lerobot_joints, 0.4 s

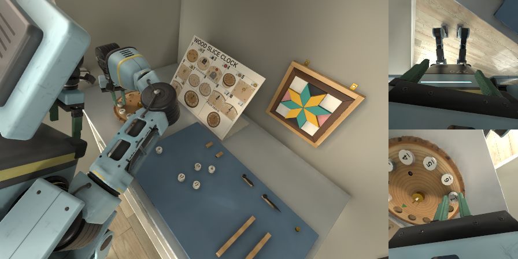R joints 144 9 -95 81 -75 90 27, 544 7 71, 1 -1 -100, -71 71 -1, 23. L joints 141 6 -69 107 -48 100 -82, 284 -26 176, -38 1 -93, -22 -97 8, 110. Torso joints 226. Base. Camera 62 -487 624, 66 20 -73, 41 -91 12
{"right_j1.pos": 143.7, "right_j2.pos": 8.9, "right_j3.pos": -95.1, "right_j4.pos": 81.0, "right_j5.pos": -74.5, "right_j6.pos": 90.2, "right_j7.pos": 26.6, "right_grip.pos": 20, "left_j1.pos": 141.3, "left_j2.pos": 6.2, "left_j3.pos": -69.1, "left_j4.pos": 107.0, "left_j5.pos": -48.0, "left_j6.pos": 99.9, "left_j7.pos": -81.9, "left_grip.pos": 100, "t1.pos": 225.8, "forward.pos": 0.0, "left.pos": 0.0, "turn_left.pos": 0.0}

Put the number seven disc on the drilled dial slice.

{"right_j1.pos": 143.1, "right_j2.pos": 9.0, "right_j3.pos": -95.5, "right_j4.pos": 81.5, "right_j5.pos": -75.1, "right_j6.pos": 89.6, "right_j7.pos": 26.9, "right_grip.pos": 0, "left_j1.pos": 141.3, "left_j2.pos": 6.2, "left_j3.pos": -69.1, "left_j4.pos": 107.0, "left_j5.pos": -48.0, "left_j6.pos": 99.9, "left_j7.pos": -81.9, "left_grip.pos": 100, "t1.pos": 225.8, "forward.pos": -0.1, "left.pos": -0.1, "turn_left.pos": 0.0}
